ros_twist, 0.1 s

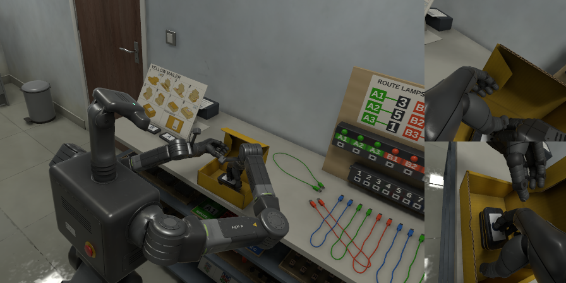R 550 -63 918, -6 -10 -99, 53 84 -12, 71, tips 15 4 124, 21 89 125, 4 91 125, -12 90 121, -27 89 109. L 596 28 996, 53 -73 -42, -81 -59 0, 52, tips 15 -14 124, 21 -81 125, 4 -80 125, -12 -81 122, -27 -83 109. Base. Camera -350 -652 1805, 66 52 -54, 66 -75 7

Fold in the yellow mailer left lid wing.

right_twist: {linear: {x: 0.000, y: 0.006, z: 0.001}, angular: {x: 0.00, y: 0.00, z: 0.00}}
right_gripper: {position: 0.072}
right_thumb: {thumb_x: 0.000, thumb_y: 0.000, thumb_z: 0.000}
right_index: {index_x: 0.000, index_y: 0.000, index_z: 0.000}
right_middle: {middle_x: 0.000, middle_y: 0.000, middle_z: 0.000}
right_ring: {ring_x: 0.000, ring_y: 0.000, ring_z: 0.000}
right_little: {little_x: 0.000, little_y: 0.000, little_z: 0.000}
left_twist: {linear: {x: -0.081, y: 0.147, z: -0.002}, angular: {x: -0.01, y: 0.00, z: -0.63}}
left_gripper: {position: 0.053}
left_thumb: {thumb_x: 0.000, thumb_y: 0.000, thumb_z: 0.000}
left_index: {index_x: 0.000, index_y: 0.000, index_z: 0.000}
left_middle: {middle_x: 0.000, middle_y: 0.000, middle_z: 0.000}
left_ring: {ring_x: 0.000, ring_y: 0.000, ring_z: 0.000}
left_little: {little_x: 0.000, little_y: 0.000, little_z: 0.000}
cmd_vel: {linear: {x: 0.000, y: 0.000}, angular: {z: 0.00}}
